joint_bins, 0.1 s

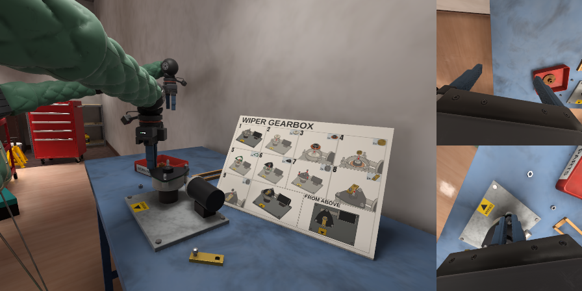R joints 118 57 -116 126 -79 80 94, 619 -249 976, 0 0 -100, 50 87 0, 12. L joints 106 48 -91 95 102 -100 48, 809 275 1123, 0 0 -100, 0 -100 0, 110. Torso joints 584. Camera 518 -903 1183, 44 87 -22, 90 -44 3

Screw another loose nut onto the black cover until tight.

131 127 125 128 129 126 140 1 128 128 128 128 128 128 128 255 128
